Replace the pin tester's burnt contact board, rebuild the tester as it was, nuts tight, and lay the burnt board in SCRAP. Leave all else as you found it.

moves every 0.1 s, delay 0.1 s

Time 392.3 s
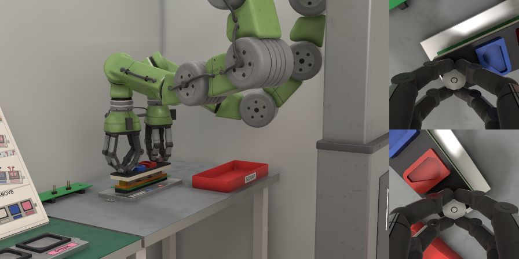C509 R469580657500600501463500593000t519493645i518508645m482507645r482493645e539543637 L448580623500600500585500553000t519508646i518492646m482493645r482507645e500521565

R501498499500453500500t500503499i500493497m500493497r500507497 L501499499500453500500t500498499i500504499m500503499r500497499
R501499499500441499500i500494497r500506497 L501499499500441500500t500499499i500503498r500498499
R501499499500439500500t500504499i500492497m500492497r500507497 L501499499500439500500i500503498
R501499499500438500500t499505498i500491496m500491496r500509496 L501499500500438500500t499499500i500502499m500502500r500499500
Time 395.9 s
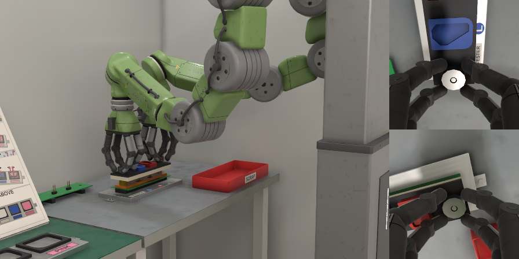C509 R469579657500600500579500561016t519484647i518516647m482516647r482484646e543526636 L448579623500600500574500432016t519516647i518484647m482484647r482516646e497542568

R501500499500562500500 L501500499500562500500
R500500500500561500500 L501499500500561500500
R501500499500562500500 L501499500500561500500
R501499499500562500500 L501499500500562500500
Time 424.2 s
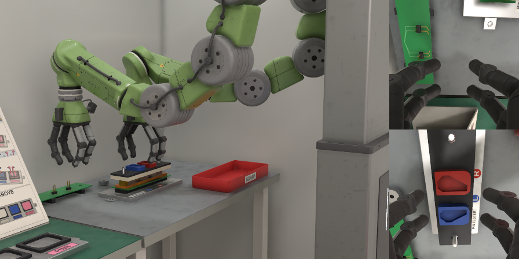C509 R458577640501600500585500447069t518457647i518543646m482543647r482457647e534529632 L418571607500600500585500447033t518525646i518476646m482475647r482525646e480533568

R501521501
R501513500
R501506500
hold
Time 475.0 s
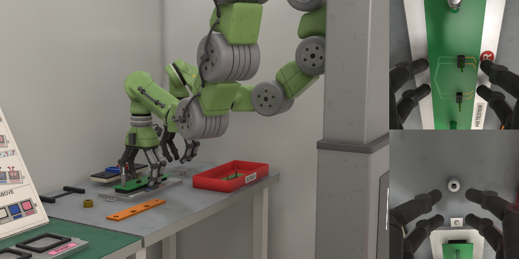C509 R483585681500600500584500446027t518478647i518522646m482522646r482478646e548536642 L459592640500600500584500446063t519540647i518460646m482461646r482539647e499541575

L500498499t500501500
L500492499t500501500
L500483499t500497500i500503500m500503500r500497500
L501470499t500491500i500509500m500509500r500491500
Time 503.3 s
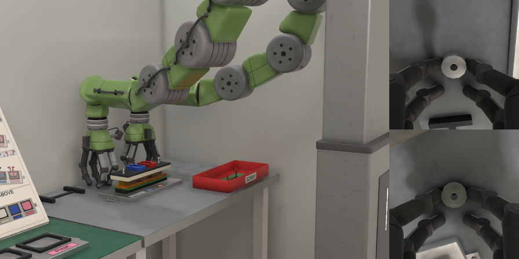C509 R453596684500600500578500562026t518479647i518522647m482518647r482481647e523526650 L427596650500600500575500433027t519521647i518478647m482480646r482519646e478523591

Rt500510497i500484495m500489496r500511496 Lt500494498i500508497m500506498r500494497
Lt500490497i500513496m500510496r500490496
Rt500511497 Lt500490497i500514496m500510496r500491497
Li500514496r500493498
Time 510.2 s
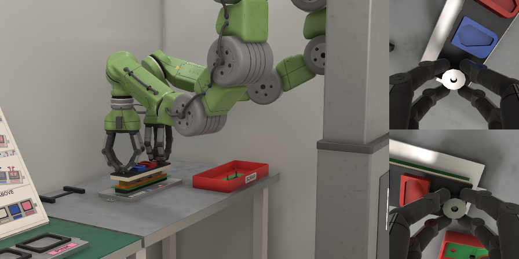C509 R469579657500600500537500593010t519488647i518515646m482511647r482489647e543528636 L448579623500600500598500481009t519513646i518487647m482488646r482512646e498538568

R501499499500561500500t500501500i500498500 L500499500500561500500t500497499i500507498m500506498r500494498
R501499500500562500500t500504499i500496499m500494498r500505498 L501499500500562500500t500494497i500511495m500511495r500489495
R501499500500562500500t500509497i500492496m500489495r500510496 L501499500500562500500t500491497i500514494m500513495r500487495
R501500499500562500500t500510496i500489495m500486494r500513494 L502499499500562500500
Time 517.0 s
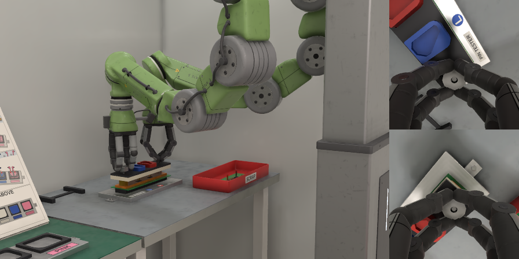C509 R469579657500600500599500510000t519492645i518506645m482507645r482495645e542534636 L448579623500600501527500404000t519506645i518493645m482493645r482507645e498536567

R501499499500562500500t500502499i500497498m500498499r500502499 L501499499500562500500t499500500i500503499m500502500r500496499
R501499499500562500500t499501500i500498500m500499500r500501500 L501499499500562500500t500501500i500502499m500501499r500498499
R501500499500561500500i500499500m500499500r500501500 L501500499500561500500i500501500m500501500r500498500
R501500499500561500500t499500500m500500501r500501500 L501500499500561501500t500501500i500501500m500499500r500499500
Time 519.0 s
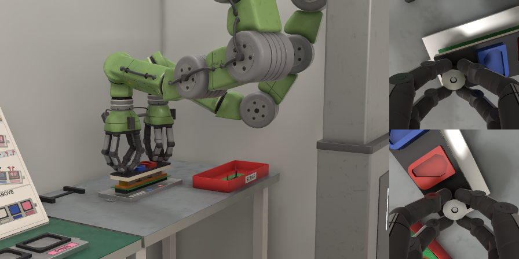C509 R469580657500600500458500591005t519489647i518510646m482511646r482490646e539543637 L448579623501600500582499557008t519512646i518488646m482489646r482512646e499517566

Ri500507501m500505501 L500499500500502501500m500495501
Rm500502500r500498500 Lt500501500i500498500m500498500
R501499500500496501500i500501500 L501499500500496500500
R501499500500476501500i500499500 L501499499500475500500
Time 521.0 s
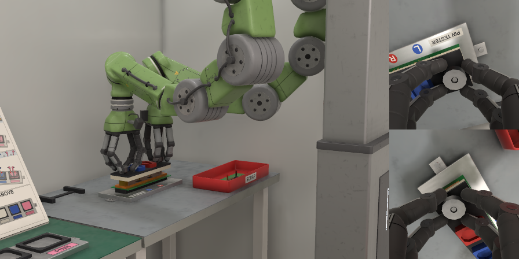C509 R469579657500600500553500415016t519484647i518516647m482516646r482484647e541538637 L448579623500600500426500433016t519516647i518484647m482484646r482516647e499530566

R501499499500439500500 L501499499500438500500
R501499500500439500500 L501500499500438499500
R501500500500438500500e502489499 L500499500500438499500e498505502
R500499500500438500500 L500500500500439500500
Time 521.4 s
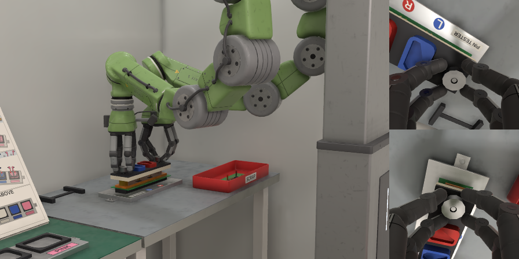C509 R469579657500600500599500487016t519484647i518516647m482516646r482484647e541536636 L448579623500600500505500400016t519516647i518484647m482484646r482516647e498534567

R501499499500438500500 L501499500500438500500
R502500499500438501500 L501500499500438500500
R501499499500438501500t500504500i500497500m500497500r500503500 L501499499500439500500t500496500i500503500m500502500r500497500
R501499500501438500500t500506500i500494500m500495500r500505500 L501499499500438500500t500494500i500505500m500504500r500495500
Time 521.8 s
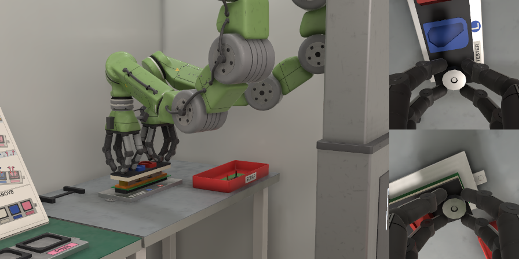C509 R469579657500600500572500569016t519484647i518516647m482516646r482484647e542532636 L448579623500600500581500441016t519516647i518484647m482484646r482516647e498536567

R500499500501442500500r500505500 L501499500500442500500i500505500m500504500r500495500
R501500500500463500500t500502499i500498499m500499499r500502499 L501500499500463500500i500504500m500504500
Rt500505498i500492497m500493498r500507498 L501499499500486500500t500497498i500504498m500503498r500496498
R501499499500498500500t500508497i500488495m500489496r500512496 L501499499t500493497i500509496m500509497r500491496
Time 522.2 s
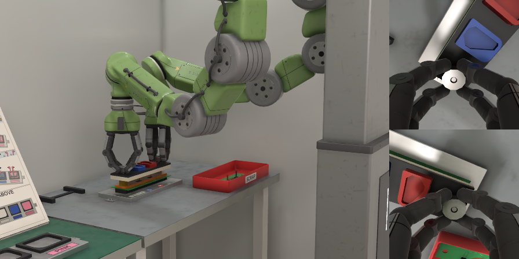C509 R469579657500600500515500599005t519490646i518511646m482512646r482489646e543529636 L448579623500600500600500503005t519510647i518489647m482488646r482511647e498538568

Rt500506498i500491497m500491497r500509497 L501499500500500500500t500495498i500507497m500506498r500493497
Lt500496499i500507498m500506498r500493498
R501499499500504500500t499501500i500496499m500498500r500503499 L501499499500504500500t499497499i500507498m500506498r500493498
R501499499500524500500t499500500i500497499m500499500r500502499 L501499499500525500500
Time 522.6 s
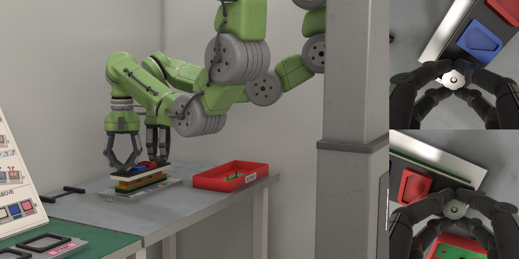C509 R469580657500600501515499599000t519494646i518508646m482508645r482493645e543529636 L448579623500600500600500503000t519507645i518492646m482491645r482507645e497538568

R501499499500547501500 L501500500500547500500t499498499i500505498m500504499r500495498
R501499499500559501500r500501499 L501500500500559500500t500499500i500503499m500502500r500497499
R501499500500562500500t500500499i500498500m500499500r500500501 L501499499500562500500m500501500r500498499
R501499499499562500500i500499500 L501500499500562500500t499500500
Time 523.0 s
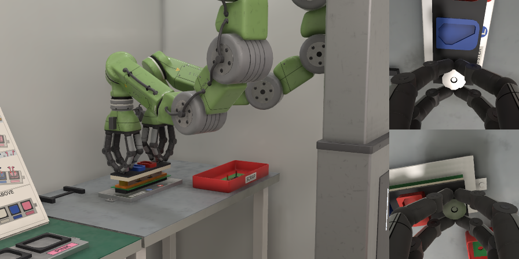C509 R469579657499600501572500570000t519492646i518508646m482509646r482493645e543531636 L448579623500600500581500441000t519507646i518492646m482492646r482507646e498537568

R501499499500562500500r500499500 L501500500501562500500t499501500i500502500r500499500
R501499499500562500500m500500499 L501500500501562500500m500500499
R501499499500562500500t499500500m500501500r500499500 L501500499500562500500t500501500i500501500m500499500r500499500
R501499499500562500500t499501500i500498499m500499500r500501500 L501500499500562501500
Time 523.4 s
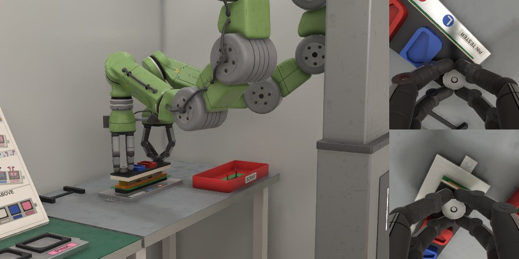C509 R469579657500600500599500488001t519491646i518508646m482509646r482492646e542534636 L448579623500600501505500400000t519508646i518492646m482492645r482508646e498535567

R501499499500562500500t500505499i500494498m500494498r500506498 L501500500500562501500
R501499499500562500500t500506498i500493497m500492497r500507497 L501500499500562500500i500500499r500499500
R501499500500562500500t500504498i500495498m500495498r500505498 L501500499500562500500m500499501
R501499500500562500500t500502499i500498499m500498499r500503499 L501500499500561500500r500499500
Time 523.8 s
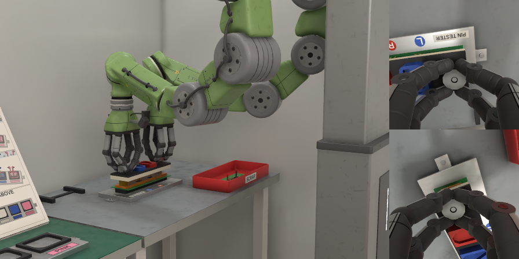C509 R469580657500600500553500415000t519492646i518506646m482507645r482492646e541536636 L448579623500600500426500433000t519508646i518492646m482491645r482509646e498532567

R501499500500562500500i500499499m500499499r500502499 L501500500500562500500i500501500r500499499
R501499499500562500500t500501500m500499500r500501500 L501500500500562500500i500502500m500501500r500498499
R501499500500562500500t499500500i500500499m500499500 L501499499500562501500
R501499499500562500500m500500501r500500499 L501499499501562501500
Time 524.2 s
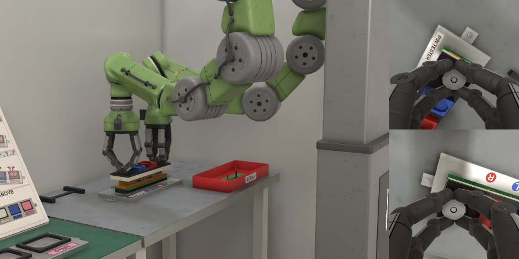C509 R469579657500600500468500405000t519492646i518507646m482508646r482492646e541539637 L448579623501600500401501514001t519508646i518491646m482491646r482509646e499529566

R501500499500562500500i500501500r500500499 L501500500500562500500
R501500499500561500500r500499500 L501500500500562500500i500501500m500499500r500499500
R502499500500562500500 L501499500500562500500
R502499499500562501500m500501500 L501499499501562500500
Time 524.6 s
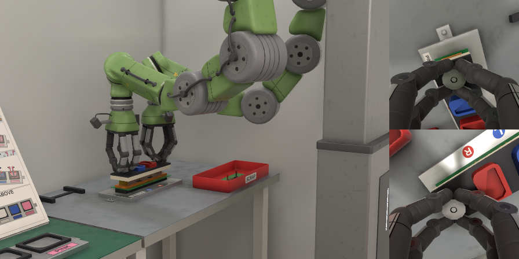C509 R469580657500600501407500464000t518491646i518508645m482509647r482492646e540541637 L448579623500600500449500586001t519508646i518491646m482490646r482509646e499526566

R501500499500562501500 L501500500501562500500
R501500499499562500500 L501500500501562501500i500501499
R501499499499562500500t500499500e497502501 L501499499500562501500t500501500e501479499
R501499499500562500500t500498501i500502501m500501500r500497501 L501499499500562500500t500503501i500499500m500498501r500501500
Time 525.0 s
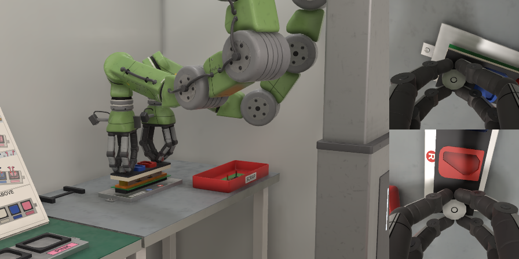C509 R469580657500600500414500550001t518492646i518508646m482510647r482492646e540542637 L448580623500600500535500594001t519508646i518491646m482490646r482509646e499523566

R501500499500557500500t500495501i500505501m500504500r500494501 L501500499500557500500t500505501i500496500m500496500r500505500
R501500500500537500500t500494500i500507501m500505500r500493501 L501500500501537500500t499507501i500494500m500494500r500507500
R501499500500515500500t500495500i500507501m500505500r500494501 L501499500500515500500i500494500
R501499500i500506500r500496500 Lm500496501
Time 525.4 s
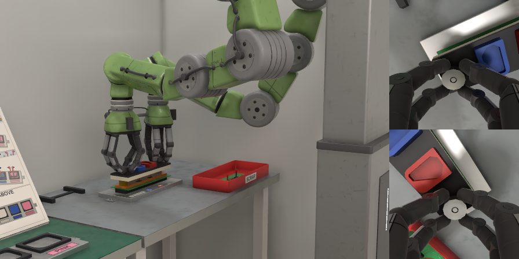C509 R469580657500600500462500593011t518486647i518513647m482514647r482486647e539543637 L448580623500600500585499553012t518514647i518486646m482486646r482514647e500517565

Ri500503500r500498500 Lt500501500m500498501
Ri500501500 L501500499
Ri500499500 Lm500501500
R501499499500487500500 L501499499500486500500m500501500
R501499499500463500500 L501499500500463500500i500501500
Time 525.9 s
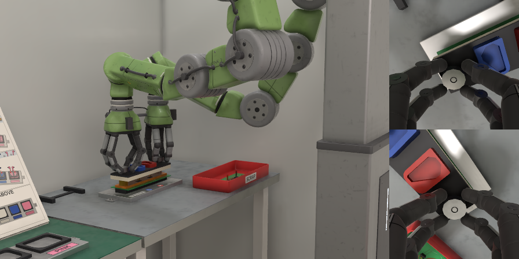C509 R469580657500600500463500593016t518484647i518517647m482516647r482484647e539543637 L448580623500600500585500552016t518516647i518483646m482483647r482516647e499517565

R501499500500445500500 L501499500500445500500
R501499500500439500500 L501500499500439500500
R501499500500438500500 L501499499500438500500
R501500499500438500500 L501499500500438500500
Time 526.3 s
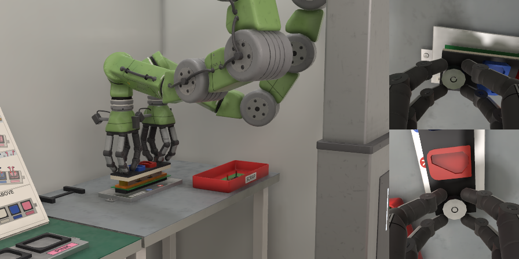C509 R469580657500600500414500550016t518484647i518516647m482516647r482484647e539542637 L448580623501600500534500594016t518516647i518484646m482484647r482516647e499520565

R501499499500439500500 L501499500500439500500
R501500500500438500500 L501500499500439500500
R500499500500438500500 L501500499500438500500
R501499500500438500500 L500500500500438500500
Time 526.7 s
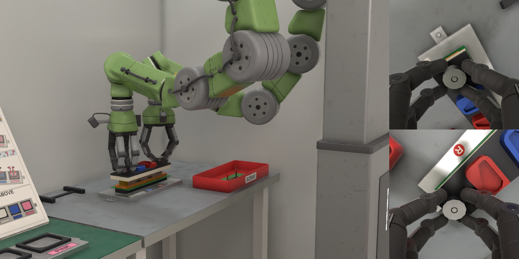C509 R469580657500600500406500465016t518484647i518516647m482516647r482484647e540541637 L448579623500600501449500586016t518516647i518484646m482484647r482516647e499524565

R501499499500438500500 L500499500499438500500
R501500499500438500500 L501499500499438500500
R501500499500438500500 L501499500500438500500
R501499500500438500500 L501500499500438500500
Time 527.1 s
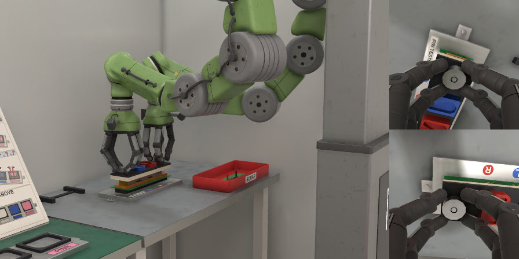C509 R469580657500600500468500405016t518484647i518516647m482516647r482484647e540539637 L448579623500600500401500515016t518516647i518484646m482484647r482516647e499527566

R501499500500439500500e500498500 L501500499500439500500e499504501
R501499500500438500500 L501500499500438500500
R501499499500439500500 L501499500500438500500
R501499499500438501500 L500499500500438500500
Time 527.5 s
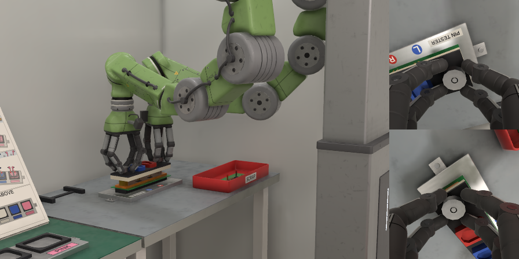C509 R469580657500600500553500415016t518484647i518516647m482516647r482484647e541538637 L448580623500600500426500433016t518516647i518484646m482484647r482516647e499530566

R500499499500438501500 L501499499500439500500
R501500500501438500500 L501499499500438500500
R501500500501438500500 L501500499501438500500
R501499500500438500500 L500500500501438500500
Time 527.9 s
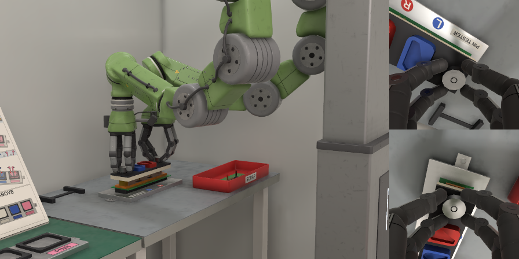C509 R469580657500600500599500488016t518484647i518516647m482516647r482484647e541535636 L448579623500600500505500400016t518516647i518484646m482484647r482516647e498533567

R501499499500438500500 L501499499500438500500
R501499499500439500500 L501499500500438500500
R501500499500439500500t500505500i500495500m500495500r500505500 L501499500500439500500t500494500i500505500m500506500r500495500
R501499500500439500500 L501499499500439500500
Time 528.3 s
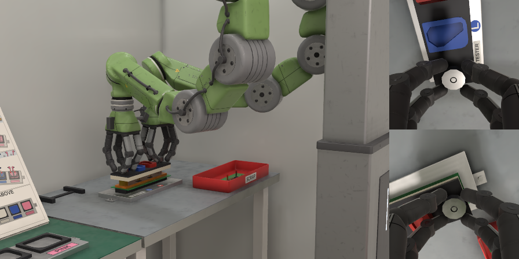C509 R469580657500600500572500569016t518484647i518516647m482516647r482484647e542532636 L448580623500600500581500441016t518516647i518484646m482484647r482516647e498536567

R501499500500451500500t500505500i500495500m500495500r500505500 L501499499500451500500i500505500r500495500
R501499500500475500500t500502498i500496498m500497498r500504498 L501500499500475500500t500497498i500504498m500506497r500496498
R501500499500493500500t500507497i500490496m500490496r500510496e500495500 L501499500500493500500t500492497i500509496m500512495r500490496e499501501
Rt500508496i500488495m500489495r500511495 L501499500t500492497i500510496m500512495r500490496
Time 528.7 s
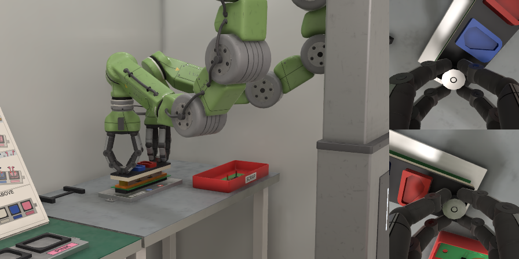C509 R469580657500600500515500599006t519490646i518511646m482511646r482489646e542530636 L448580623500600500600500503005t518510647i518490646m482489647r482511646e498538568

Rt500506498i500492497m500492497r500507497 Lt500495498i500507497m500508497r500493497
Rm500494498r500506498 Li500506498r500494498
R501498499500513501500 L501499499501514500500t500498499i500504499m500505498r500496499
R501499499500537500500 L501499499501537500500
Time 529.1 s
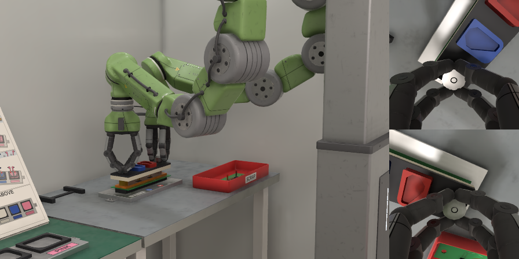C509 R469580657500600500514500599000t519493645i518508645m482508645r482493645e543529636 L448580623500600500600500503000t519507645i518492645m482492645r482508645e497539568

R501499500500555500500 L501499500500554500500r500496499
R501499499500561500500 L501499500500561500500t499499500i500503499m500504499r500497499
R501499499500561500500t500504498i500493497m500493497r500506497 L501499500500562500500m500503499
R501499499500562500500i500492497m500493497 L502499499500562500500t499500500i500502499m500502499r500498499
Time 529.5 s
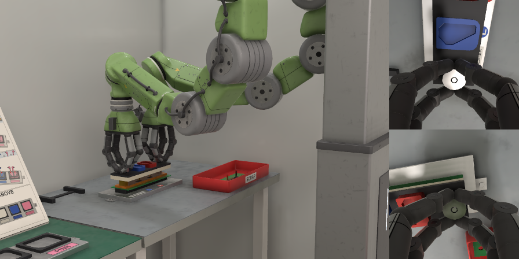C509 R469580657500600500572500569000t519493645i518508645m482507645r482494645e542531636 L448580623500600500581500441000t519507646i518492645m482493646r482508646e498537567

R501499499500562500500 L502499499500562501500i500501500m500501500r500499500
R501499499500562500500i500493497 L501499499500562500500
R501499499500562500500 L501499500500562500500t500501500i500501500m500501500
R501499499500562500500 L501500499500562500500m500500499r500499500
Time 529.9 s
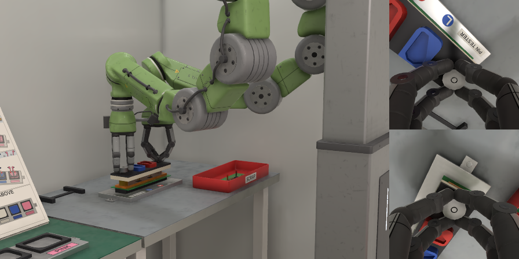C509 R469580657500600500599500488000t519493645i518507645m482507645r482494645e542534636 L448580623500600500506500400000t518508646i518491646m482492646r482509646e498535567

R501499499500562500500t499504499i500494498m500495498r500505498 L501500499501562500500i500501500
R501499499500562500500 L501500499500562500500i500499500m500499500
R501499499500562500500 L501499499500562500500
R501499499500562500500t500503499i500496499m500496499r500504499 L501499499500562501500r500500499
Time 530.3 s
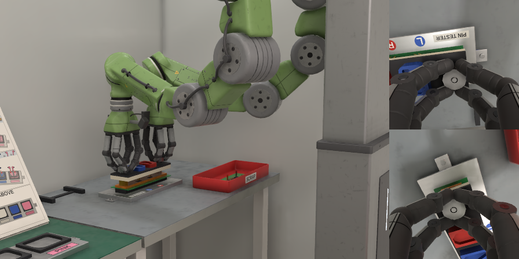C509 R469580657500600500553500415000t519493645i518507645m482507645r482493645e541537637 L448580623500600500426500433001t519508646i518491646m482492646r482509646e498532567

R501499500500561500500t500501499i500498499m500498499r500502499 L501500500501561501500i500501500
R501499499500562500500t500501500i500499500m500499500r500501500 L502500500500562500500m500501499r500499499
R501499499500562500500t499500500r500501500 L501499499500562500500t500497499i500505498m500505498r500495498
R501499499500562500500i500500499m500499500 L501499499500562500500t500495498i500507497m500507497r500492497
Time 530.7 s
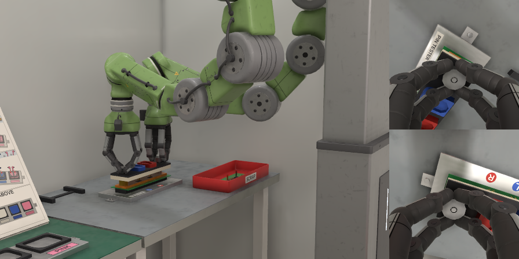C509 R469580657500600500468500405000t519492646i518507646m482507645r482493645e540539637 L448580623500600500401500515001t519508646i518491646m482492646r482509646e499529566

R502499500500562500500i500501500m500501500r500501500 L501499499500562501500i500508497m500507497r500492497
R502499499500562500500r500499500 L501499500500562501500t499497499i500507498m500505498r500493498
R501499499500562500500t500499500r500499500 L501499500501562500500t499498500i500505499m500504499r500495499
R501500499500562501500 L501499499501562500500t499499500i500503499m500502500r500497499
